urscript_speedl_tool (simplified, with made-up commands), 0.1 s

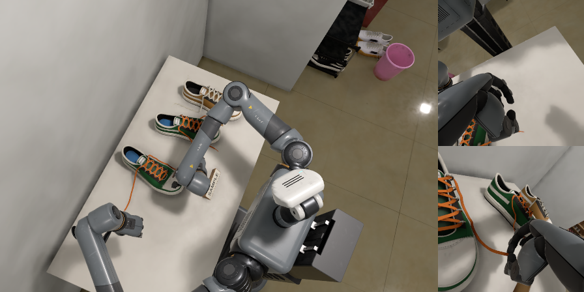R 45 1384 388, 0 100 0, 2 0 100, 0, tips 18 38 108, 24 51 109, 6 45 63, -14 43 56. L -191 1238 122, -37 93 4, -93 -37 4, 4, tips 18 -32 108, 25 -61 109, 6 -44 75, -13 -40 67. Base. Camera 1452, 10 93 34, 99 -11 0

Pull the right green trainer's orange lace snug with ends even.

right: speedl(in_tool([-0.008, -0.040, 0.143, 0.00, 0.00, 0.06]), a=5)
right: rq_move(255)
right: set_thumb([0.000, 0.000, 0.000])
right: set_index([0.000, 0.000, 0.000])
right: set_middle([0.000, 0.000, 0.000])
right: set_ring([0.000, 0.000, 0.000])
left: speedl(in_tool([0.000, 0.000, 0.000, 0.00, 0.00, 0.00]), a=5)
left: rq_move(245)
left: set_thumb([0.000, 0.000, 0.000])
left: set_index([0.000, 0.000, 0.000])
left: set_middle([0.000, 0.000, 0.000])
left: set_ring([0.000, 0.000, 0.000])
set_base([0.000, 0.000, 0.00])
